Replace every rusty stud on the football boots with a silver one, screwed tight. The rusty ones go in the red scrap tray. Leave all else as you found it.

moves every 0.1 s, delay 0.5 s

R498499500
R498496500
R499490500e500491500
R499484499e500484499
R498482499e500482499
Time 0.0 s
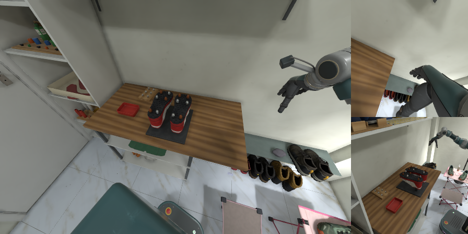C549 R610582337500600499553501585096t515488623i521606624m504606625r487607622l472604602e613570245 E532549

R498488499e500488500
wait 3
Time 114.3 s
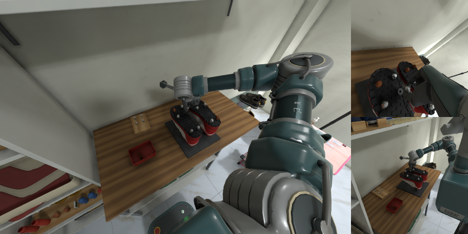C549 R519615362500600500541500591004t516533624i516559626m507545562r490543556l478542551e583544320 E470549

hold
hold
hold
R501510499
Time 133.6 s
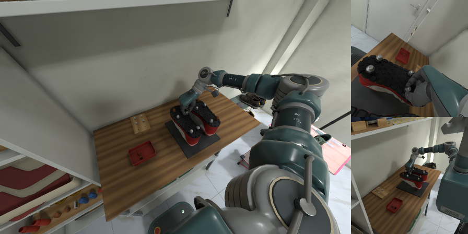C549 R518625363500600500407500464003t511534624i517558625m506546562r490543556l478542550e590556316 E470549

R500499500501503499500
R500499500501505500500
R500499500501505500500
R500499500501504500500t518536481i506469483
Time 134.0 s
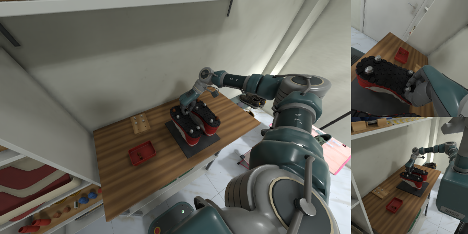C549 R518625363500600499406499467003t511534624i517558625m506545562r490543556l478542550e590556315 E470549

hold
hold
R500499499500497500500t515528488i503475488
R500499499500493500500t506510497i501491497
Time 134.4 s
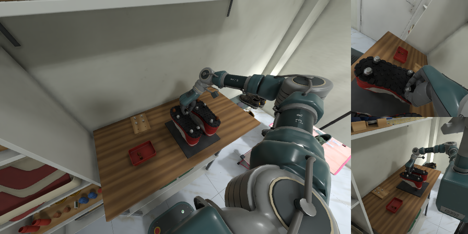C549 R518625363500600499404499470003t511534624i516558625m506545562r490543556l478542550e591556315 E470549

R499498499500492500500t500499500i499500500
R499496499501494499500t499498500i499501500
R500488499i499502500
R498480499500498500500t500499500
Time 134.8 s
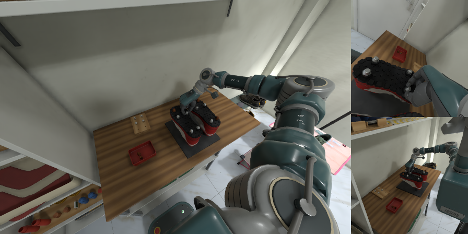C549 R518625363500600500404500473003t511534624i517558625m506545562r490543556l478542550e592556314 E470549

R487476502500497500500t501495500i499505499m500499502r500499501l500499501
R474478506500495500500t503490500i499510499m500497504r500499502l501497503
R462487510500494499500i499509500m500497506r500498506l500499504
R459497511500492500500t503495500i499506500m500499507r500499504l500499503
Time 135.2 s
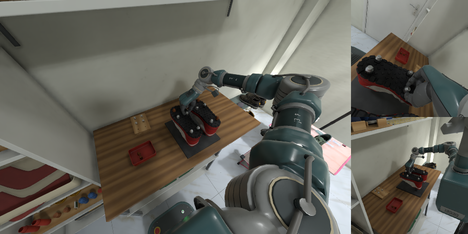C549 R518624363500600500407500464007t511532624i517560626m506545562r490543556l478542550e590556316 E470549

R468506508500492500500m500500506r500499507l500499505
R481509504500494500500m500501505l501499504
R492507500r500499503l501500504
Rr500500501
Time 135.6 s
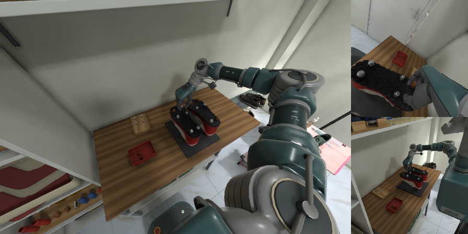C549 R511615365500600500409500459016t513525624i516568625m506543565r490542558l478540552e587554318 E470549

hold
hold
hold
hold
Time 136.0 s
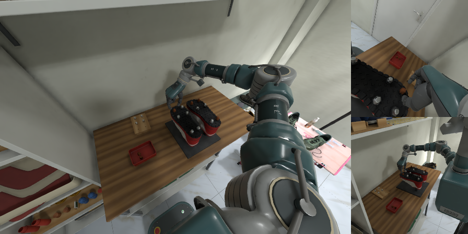C549 R501618368500600499413500451021t515522624i515572625m506543573r490540565l479539558e575554326 E470549

hold
R499499498
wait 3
R500507499500499500500t500504500i499496500
R500514499e495503502
R500517498500499500500t500504500i500496500
R500512499t500503500i500496500
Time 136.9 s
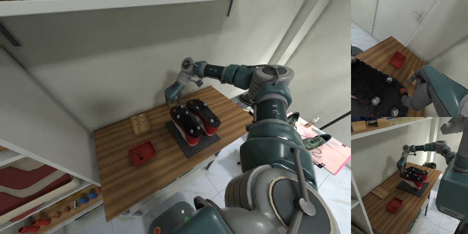C549 R500618369500600499413500451021t515522624i515572625m506543574r490540566l479539559e574555326 E470549

R500507498t500503500i500496500
R500503498t500503500i500496500
R500501498t500503500i500496500
Rt500503500i501496500
Rt500503500i501495500
